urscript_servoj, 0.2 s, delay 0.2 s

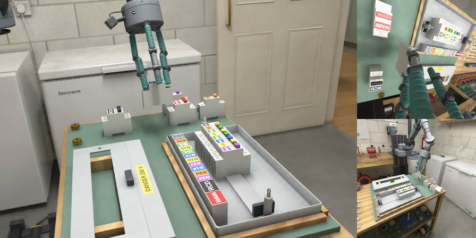R joints -12 7 34 110 -52 47 -35, 588 -60 172, 7 -41 -91, 85 -45 27, 53. Torso joints 873. Base. Camera 440 -895 428, 21 89 -40, 97 -25 -5
servoj([-0.2114, 0.1298, 0.5939, 1.9229, -0.9106, 0.8272, -0.6128])
rq_move(149)
set_torso([0.873])
set_base([0.000, 0.000, 0.0000])

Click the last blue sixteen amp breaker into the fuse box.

servoj([-0.0628, 0.1544, 0.6306, 1.7639, -0.8788, 0.8593, -0.8597])
rq_move(169)
